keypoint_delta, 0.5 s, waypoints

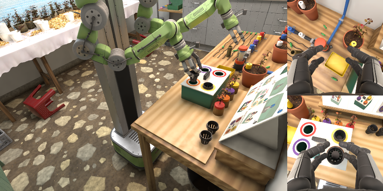R 225 514 803, 51 82 -25, -43 -1 -90, 21, tips 19 -20 145, 18 17 144, -18 30 146, -18 -30 146. L 518 456 1023, 53 84 -13, -23 -1 -97, 61, tips 19 39 147, 18 -39 147, -18 -39 147, -18 39 147. Base. Camera 707, -7 63 77, 99 11 0

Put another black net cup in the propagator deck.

R499550499499499498503500506t500500500i500499500m500487497r500513497 L500499499500499505498499496t500499500i500500500m500500500r500501500 B500500500
